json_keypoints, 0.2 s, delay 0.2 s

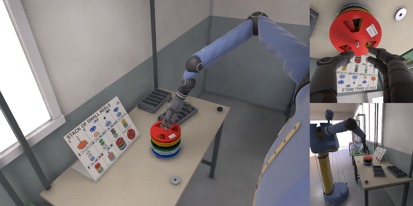R 690 -220 219, 33 32 -89, -46 88 14, 37, tips 0 -31 177, 15 29 178, -15 29 178. Base. Camera 208 611 1040, 45 -68 -58, -85 -52 -4
{"arm": {"points": [650.4, -258.6, 325.6, 703.2, -245.2, 214.9, 676.9, -195.3, 223.2], "thumb": [0.0, -30.6, 176.6], "index": [15.2, 28.9, 177.7], "middle": [-15.2, 29.0, 178.1]}, "base": [0.0, 0.0, 0.000]}

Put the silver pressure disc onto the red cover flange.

{"arm": {"points": [603.5, -181.5, 321.8, 651.1, -192.3, 204.1, 606.5, -119.4, 210.6], "thumb": [0.0, -43.9, 176.6], "index": [15.2, 43.6, 177.8], "middle": [-15.2, 43.5, 178.2]}, "base": [-0.1, -0.1, -0.001]}
